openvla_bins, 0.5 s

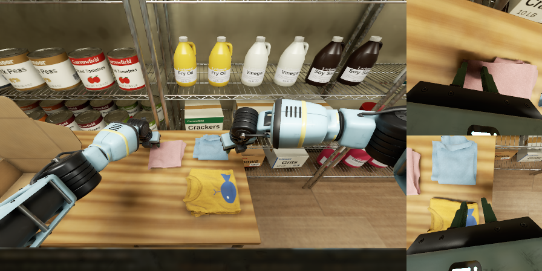R 120 56 638, 0 44 90, 97 -23 11, 32. L -261 51 839, 5 41 91, 100 -1 -5, 32. Base. Head 0 44. Camera 1439, 0 -72 -69

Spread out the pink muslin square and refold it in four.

128 128 128 128 128 128 75 128 133 132 128 128 128 74 128 128 128 128 128
